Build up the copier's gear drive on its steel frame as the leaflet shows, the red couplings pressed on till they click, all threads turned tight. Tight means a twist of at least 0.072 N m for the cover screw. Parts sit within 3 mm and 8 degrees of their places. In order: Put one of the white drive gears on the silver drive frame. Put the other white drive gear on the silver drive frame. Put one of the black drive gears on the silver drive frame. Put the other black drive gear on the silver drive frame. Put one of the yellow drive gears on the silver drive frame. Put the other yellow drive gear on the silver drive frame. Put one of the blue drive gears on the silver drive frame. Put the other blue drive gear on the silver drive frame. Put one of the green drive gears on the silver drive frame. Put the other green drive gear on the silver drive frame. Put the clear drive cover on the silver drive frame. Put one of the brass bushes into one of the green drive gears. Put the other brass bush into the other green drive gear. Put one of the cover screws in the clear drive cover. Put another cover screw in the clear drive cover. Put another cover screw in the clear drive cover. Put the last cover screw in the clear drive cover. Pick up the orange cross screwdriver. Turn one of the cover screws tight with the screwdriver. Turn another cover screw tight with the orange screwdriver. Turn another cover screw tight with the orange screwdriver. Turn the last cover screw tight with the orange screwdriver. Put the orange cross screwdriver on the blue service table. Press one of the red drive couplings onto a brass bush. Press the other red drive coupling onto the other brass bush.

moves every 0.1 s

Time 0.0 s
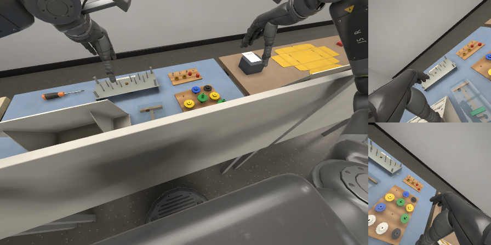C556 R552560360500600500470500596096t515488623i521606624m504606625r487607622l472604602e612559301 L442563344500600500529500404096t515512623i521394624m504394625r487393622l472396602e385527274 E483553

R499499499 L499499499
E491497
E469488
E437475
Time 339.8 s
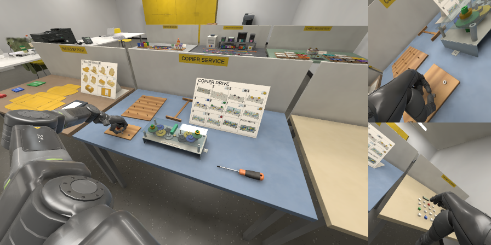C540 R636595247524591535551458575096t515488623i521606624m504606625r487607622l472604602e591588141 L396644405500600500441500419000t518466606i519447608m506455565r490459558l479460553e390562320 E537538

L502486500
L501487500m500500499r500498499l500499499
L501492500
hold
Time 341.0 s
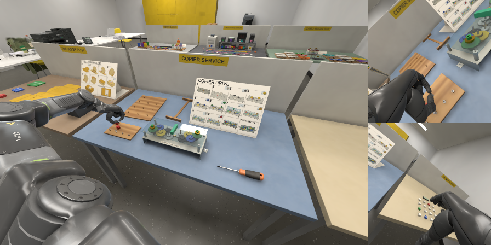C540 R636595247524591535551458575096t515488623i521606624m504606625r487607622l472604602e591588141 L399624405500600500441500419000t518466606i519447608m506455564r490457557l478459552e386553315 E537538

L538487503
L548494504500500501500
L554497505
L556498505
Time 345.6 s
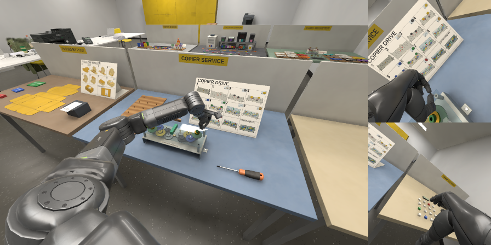C540 R636595247524591535551458575096t515488623i521606624m504606625r487607622l472604602e590588141 L520623387496600501441498419000t518466606i519447608m506455564r490457557l478459552e433585341 E537538

L500503500
L500503500
L500503500
L500502500
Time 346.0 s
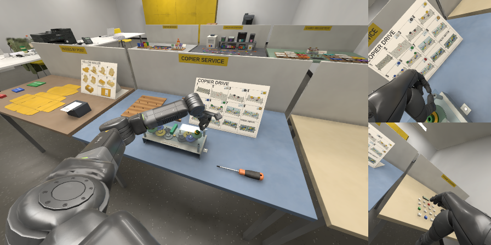C540 R636595247524591535551458575096t515488623i521606624m504606625r487607622l472604602e590588141 L520624387496600501441498419000t518466606i519447608m506455564r490457557l478459552e433585341 E537538

hold
L499501501
hold
L499501500
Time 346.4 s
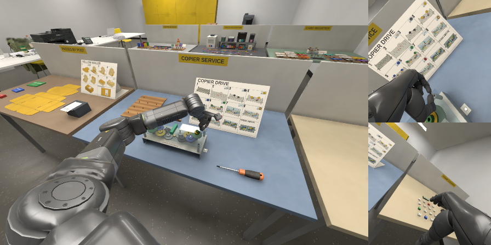C540 R636595247524591535551458575096t515488623i521606624m504606625r487607622l472604602e590588141 L520624387496600501441498419000t518466606i519447608m506455564r490457557l478459552e433586341 E537538

hold
L500501500
hold
L500501500
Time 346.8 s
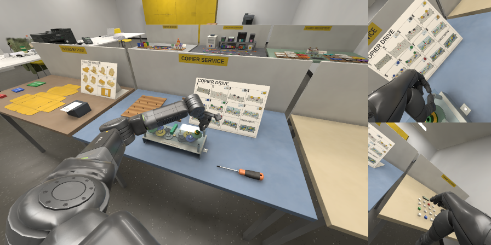C540 R636595247524591535551458575096t515488623i521606624m504606625r487607622l472604602e590588141 L520625387496600501441498419000t518466606i519447608m506455564r490457557l478459552e433586341 E537538

L499501500
L499502500
hold
L500501501
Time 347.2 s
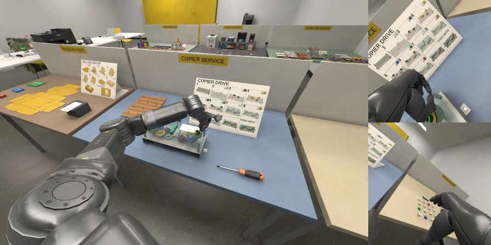C540 R636595247524591535551458575096t515488623i521606624m504606625r487607622l472604602e590588141 L520626387496600501441498419000t518466606i519447608m506455564r490457557l478459552e433586341 E537538

L500501501
L500501500
L499501500
Lt500497499
L500499500t500498499i501504497m500500501r500501501l501500501
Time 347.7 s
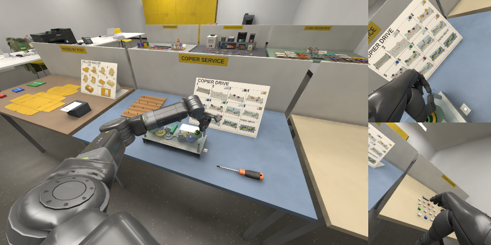C540 R636595247524591535551458575096t515488623i521606624m504606625r487607622l472604602e590588141 L520626387496600501441498419000t518466607i519447608m506455564r490458557l478459552e433586341 E537538

Lm500500502
Lr500501502l500501502
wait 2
L500499499500507499500i500503498m500501501
L501500499499515499500
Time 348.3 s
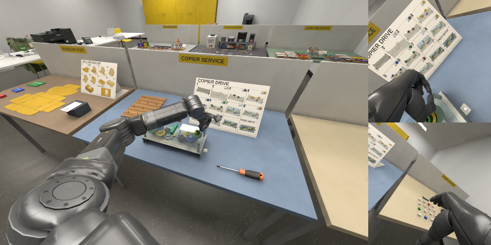C540 R636595247524591535551458575096t515488623i521606624m504606625r487607622l472604602e590588141 L520626387496600501439498421000t518466607i519447608m506456566r490459559l478460554e433586340 E537538

L501499499500519499500m500500501r500500501l501500501
L500499499500519499500t500499499m500500501
L500499499500512499500t500499500i500501500m500499500r500500499l500500499
L500499500500505500500t500501500i500499500m500500499r500500499l499500499
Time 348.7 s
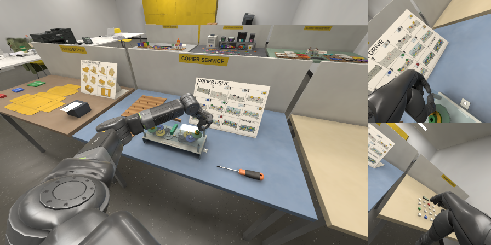C540 R636595247524591535551458575096t515488623i521606624m504606625r487607622l472604602e590588141 L520626387498600501422499438000t518466607i519447608m506456567r490459560l479460554e431585340 E537538

Lt500502500
Lt500503500i500498500
Lt500506501i499491500m500500502r500500502l501500502
Lt500505500i499490499m500500505r500500503l501500503
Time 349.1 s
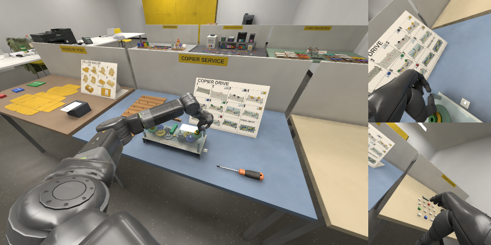C540 R636595247524591535551458575096t515488623i521606624m504606625r487607622l472604602e590588141 L520626387497600501421499438005t518469607i519443608m506456567r490459560l478460554e431585340 E537538

Lt500502499m500500505r500500504
Lm500500505
Lr500500502l500500502
Lt499501500i499499500r500500502
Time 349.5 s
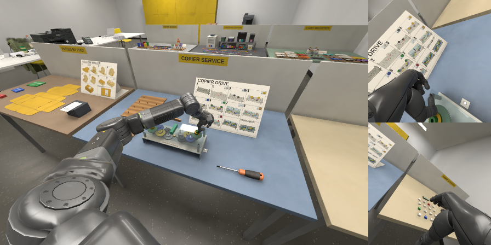C540 R636595247524591535551458575096t515488623i521606624m504606625r487607622l472604602e590588141 L520626387497600501421499438010t518471606i518436607m506456573r490459564l478460557e431585340 E537538

L499499500m500500501
L499497500r500501501
L499493500t500502501r500501501l501501501
L499490500
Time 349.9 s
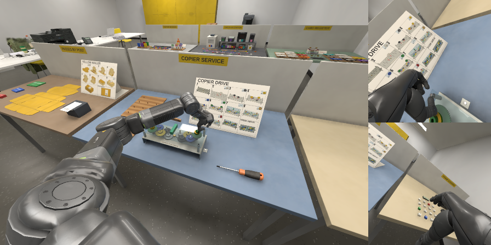C540 R636595247524591535551458575096t515488623i521606624m504606625r487607622l472604602e590588141 L520625387497600501421499438011t517472606i518435607m506456574r490459565l478460558e431585341 E537538

L499490500t500501500
L500491500t500499500l500500501
L500494500
hold
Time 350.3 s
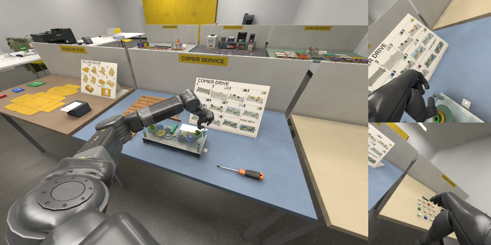C540 R636595247524591535551458575096t515488623i521606624m504606625r487607622l472604602e590588141 L520622387497600501421499438011t517472607i518435607m506456574r490460566l479461560e431584341 E537538

hold
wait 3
L500494500
L498489501500499500500
L488486505500496500500
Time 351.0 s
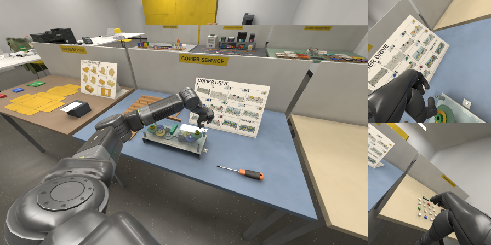C540 R636595247524591535551458575096t515488623i521606624m504606625r487607622l472604602e590588141 L520619387497600501422499437011t517472607i518435607m506456574r490460566l479461560e431583341 E537538

L475489510500491500500
L461495515500486500500
L452502519500483500500
L448505520500482500500
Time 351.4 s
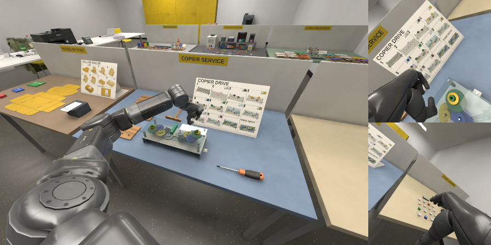C540 R636595247524591535551458575096t515488623i521606624m504606625r487607622l472604602e590588141 L504618393497600501436499423011t517472607i518435607m506456574r490460566l479461560e422580339 E537538

L448505520500481500500
L448505521500481499500e472488489
L449505520500482499500e474487489
L449506520500482500500e477488489
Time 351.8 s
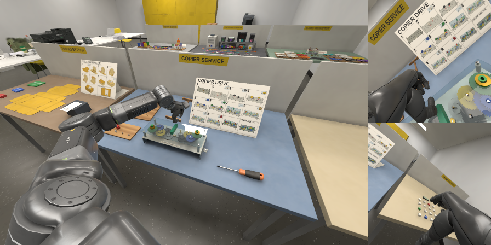C540 R636595247524591535551458575096t515488623i521606624m504606625r487607622l472604602e590588141 L483620402498600500458499409011t517472607i518435607m506456574r490460566l479461560e410576334 E537538

L449505520500481500500
L448505520500481500500
L449505519501482500500
L448505514501482500500
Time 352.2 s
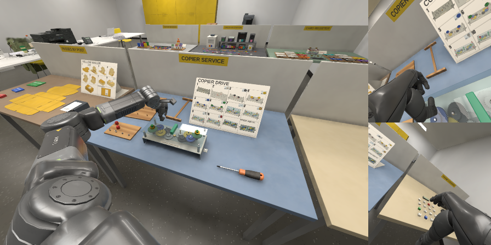C540 R636595247524591535551458575096t515488623i521606624m504606625r487607622l472604602e591588141 L461622410499600500484500401011t517472607i518435607m506456574r490460566l479461560e403572330 E537538

L447505509500482500500
L447504503500483500500
L446504500500483500500
L445504498500483500500
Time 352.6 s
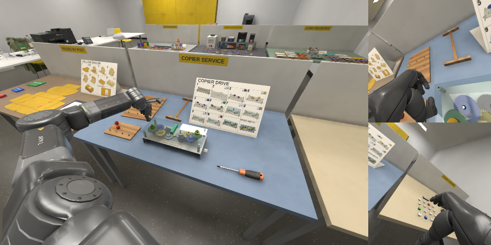C540 R636595247524591535551458575096t515488623i521606624m504606625r487607622l472604602e591588141 L439624411499600500508500400011t517472607i518435607m506456574r490460566l479461560e395566325 E537538

L445505497500483501500
L446505497500483501500
L446505498500483500500
L446504498500483500500
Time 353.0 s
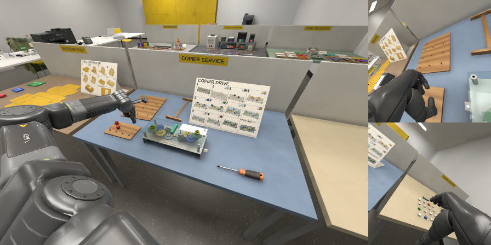C540 R636595247524591535551458575096t515488623i521606624m504606625r487607622l472604602e591588141 L416627410499600500532500405011t517472607i518435607m506456574r490460566l479461560e390558320 E537538

L445504497500483500500
L446504498500483500500
L447504498500483500500
L450506498500484500500
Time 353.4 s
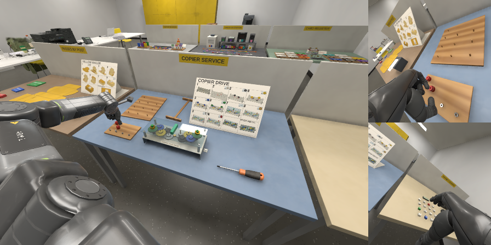C540 R636595247524591535551458575096t515488623i521606624m504606625r487607622l472604602e591588141 L394629409500600500554499416011t517472607i518435607m506456574r490460566l479461560e388553317 E537538

L456509498500485500500
L473513499500491501500
L489516500
L498513500
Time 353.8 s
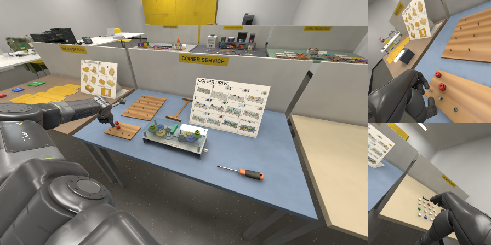C540 R636595247524591535551458575096t515488623i521606624m504606625r487607622l472604602e591588141 L384635409500600500563500422011t517472607i518435607m506456574r490460566l479461560e388555317 E537538

L501508500
L501503500
L502502500
hold
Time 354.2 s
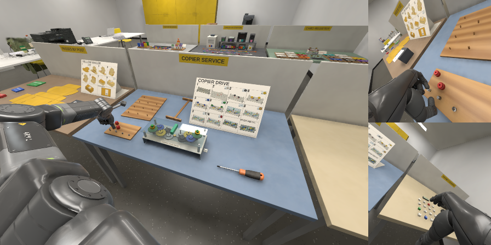C540 R636595247524591535551458575096t515488623i521606624m504606625r487607622l472604602e591588141 L384637409500600500563500422011t517472607i518435607m506456574r490460566l479461560e388556318 E537538

hold
L501499501
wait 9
L502498500
L503498500
hold
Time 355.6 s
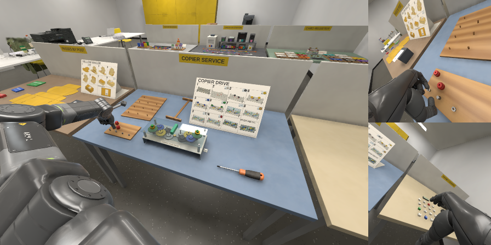C540 R636595247524591535551458575096t515488623i521606624m504606625r487607622l472604602e591588141 L384636409500600500563500422011t517472607i518435607m506456574r490460566l479461560e388556318 E537538

hold
hold
L502510500
L502520500500499499500
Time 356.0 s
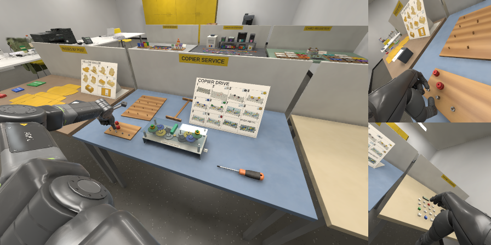C540 R636595247524591535551457575096t515488623i521606624m504606625r487607622l472604602e591588141 L384639409500600500563500422011t517472607i518435607m506456574r490460566l479461560e389557318 E537538

L502522500
L501515500
L502510500
L502506500
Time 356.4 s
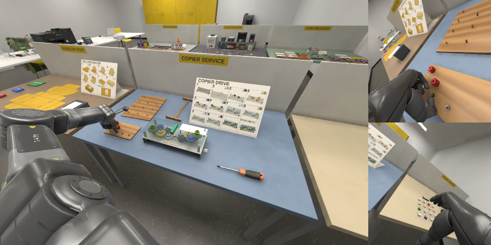C540 R636595247524591535551458575096t515488623i521606624m504606625r487607622l472604602e591588141 L385645408501600500563499422011t517472607i518435607m506456574r490460566l479461560e390561320 E537538

L501503500
hold
hold
Lt500497500i500502501
Lt500495500i500504501
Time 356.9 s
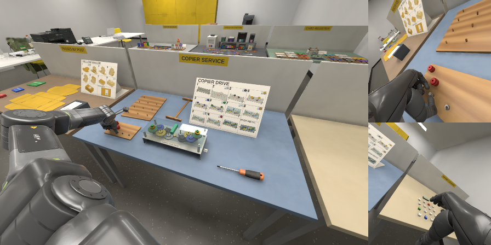C540 R636595247524591535551458575096t515488623i521606624m504606625r487607622l472604602e591588141 L385646408501600500563499422009t517470607i518436608m506456574r490460566l479461560e390561320 E537538

Li500505500
Li501506500
Lt500498500i501506500
Li501505500
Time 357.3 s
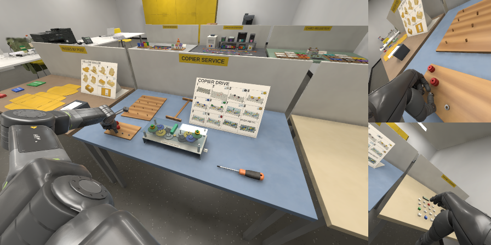C540 R636595247524591535551458575096t515488623i521606624m504606625r487607622l472604602e591588141 L385646408501600500563499422001t517466607i519443608m507456574r490460566l479461560e390561320 E537538

Lt500498500i500506500
Lt500497500i500505500
Lt500499500i500504499
Lt501499498i501502498l500500499
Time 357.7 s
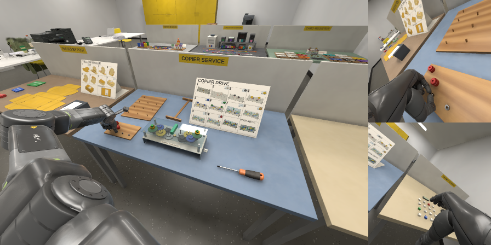C540 R636595247524591535551458575096t515488623i521606624m504606625r487607622l472604602e591588141 L385646408501600500563499423000t517465607i519447609m507456574r490460566l479461560e390561320 E537538

Lt501497497i501504497m500500497r500500497l500500497
Ll501500497
Lt500495498m500500497r500500497
Lt500497499i500503499m500500497r500500497l501499498
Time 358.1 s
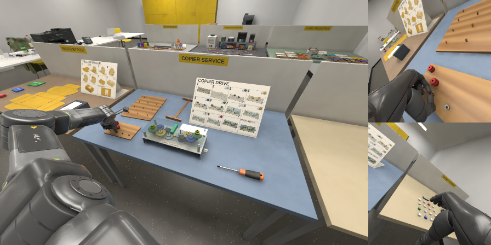C540 R636595247524591535551458575096t515488623i521606624m504606625r487607622l472604602e591588141 L385646408501600500563499422000t517466607i519447608m507456571r490460563l479461557e390561320 E537538

Lm500500497
Lr500499498l500499498
L501498501t500496498l500500499
L501496500
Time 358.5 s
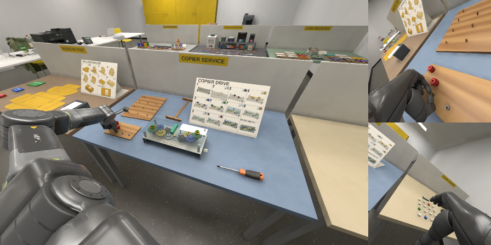C540 R636595247524591535551458575096t515488623i521606624m504606625r487607622l472604602e591588141 L385646408501600500563499422000t517466607i519447609m507456568r490459560l479460555e390561320 E537538

L501492500
L501489500
L501486500
L502486500
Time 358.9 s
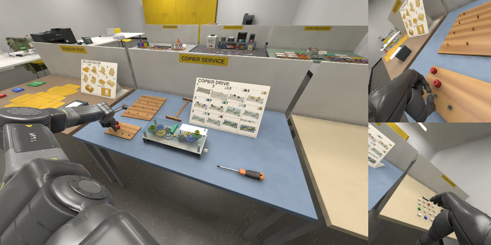C540 R636595247524591535551458575096t515488623i521606624m504606625r487607622l472604602e591588141 L385641408501600500563499423000t517466607i519447609m507456568r490459560l479460555e389559319 E537538

L502489501
hold
L501498500
hold
hold
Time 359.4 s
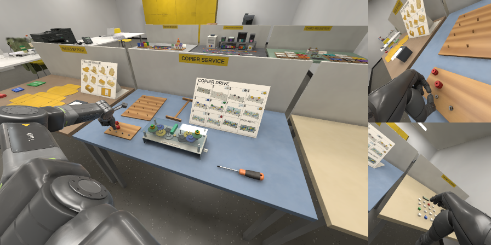C540 R636595247524591535551458575096t515488623i521606624m504606625r487607622l472604602e591588141 L385639408501600500563499423000t517466607i519447609m507456568r490459560l479460555e389557318 E537538

L506496499500501501500
L512492496500503501500
L526487491500506501500
L538484486499509500500
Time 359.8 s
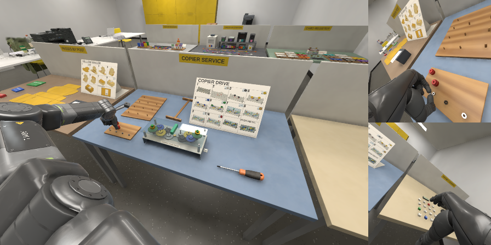C540 R636595247524591535551458575096t515488623i521606624m504606625r487607622l472604602e591588141 L392636406500600500558500419000t517466607i519447609m507456568r490459560l479460555e388554317 E537538

L546482484499511500500
L546482483499511501500
L547483483498511501500
L547483483498511501500t501496498e498497497
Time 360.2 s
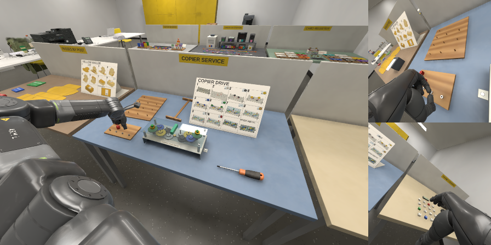C540 R636595247524591535551458575096t515488623i521606624m504606625r487607622l472604602e591588141 L410629398498600498545499411000t517466607i519447609m507456568r490459560l479460555e386549315 E537538

L547483484498511500500i501504498m500500499e498500497
L546483484498511500500t501495498r499499499l500500499
L545484483498511501500t501495497i501504497m500500498r499499498
L544484484499510501500t501495498i501504498
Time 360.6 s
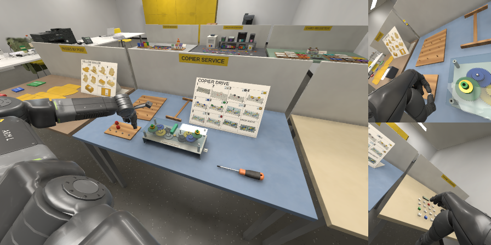C540 R636595247524591535551458575096t515488623i521606624m504606625r487607622l472604602e591588141 L428622391496600497531498405000t518466607i519447608m507456567r490458559l478460554e386549314 E537538

L536489487499508500500
L526494491499506500500l500499499
L514500496i500504497m500499499
L505504499
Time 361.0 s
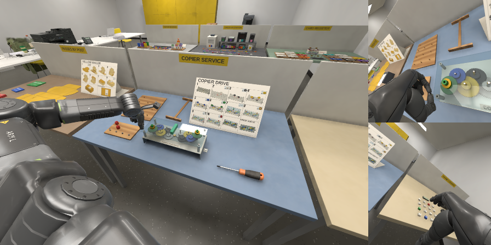C540 R636595247524591535551458575096t515488623i521606624m504606625r487607622l472604602e591588141 L437620388496600496524498403000t518466607i519447609m507456565r490458558l478459553e387551316 E537538

L501504501
Lt501496497i501503498
L501501501t500497498i500503499m500501501l501501501
Lt500496498m500501502r500500501
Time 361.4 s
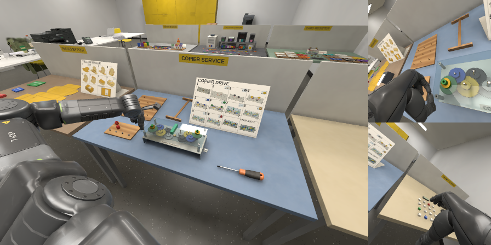C540 R636595247524591535551458575096t515488623i521606624m504606625r487607622l472604602e591588141 L437621388496600496524497403000t518466607i519447609m507456566r490458558l478459553e387551316 E537538

hold
Lr500500501l500500501
hold
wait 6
L501500500500501499500
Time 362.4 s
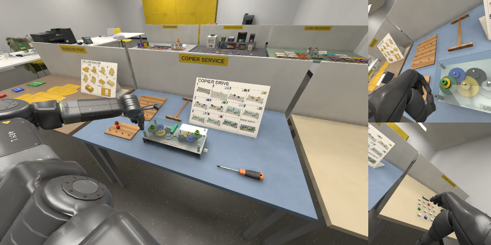C540 R636595247524591535551458575096t515488623i521606624m504606625r487607622l472604602e591588141 L437621388496600496524497403000t517466607i519447609m507456567r490458560l478459554e387551316 E537538

L501502500499501498500
L501503501499500498500
L501504501
L501504501
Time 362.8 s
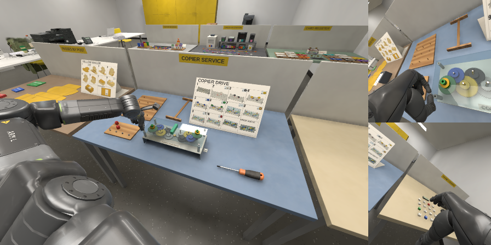C540 R636595247524591535551458575096t515488623i521606624m504606625r487607622l472604602e591588141 L438623388499600496524496403000t517466607i519447609m507456567r490458560l478459554e387551316 E537538

L501503500
L501502500
L501502500
L501502501
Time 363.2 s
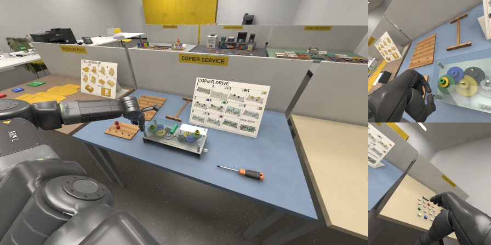C540 R636595247524591535551458575096t515488623i521606624m504606625r487607622l472604602e591588141 L438624388499600496524496403000t517466607i519447609m507456567r490458560l478459554e387552316 E537538

hold
L501501501
hold
L501501500
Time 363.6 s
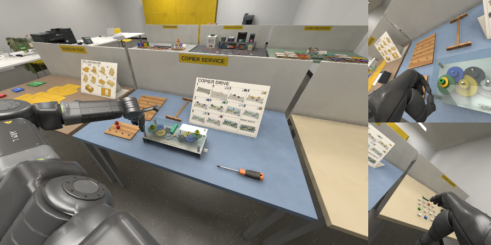C540 R636595247524591535551458575096t515488623i521606624m504606625r487607622l472604602e591588141 L438625388499600496524496403000t517466607i519447609m507456567r490458560l478459554e387552316 E537538

L500501500
hold
L501501501
L501501501
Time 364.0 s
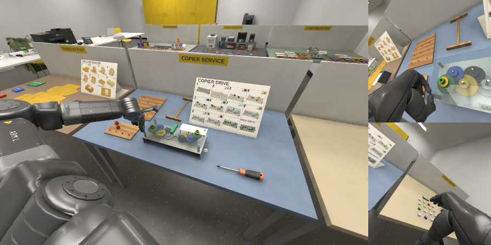C540 R636595247524591535551458575096t515488623i521606624m504606625r487607622l472604602e591588141 L438625388499600496524496403000t517465607i519447609m507456567r490458560l478459554e387552316 E537538

L501501500
L501501500
L501502500
hold
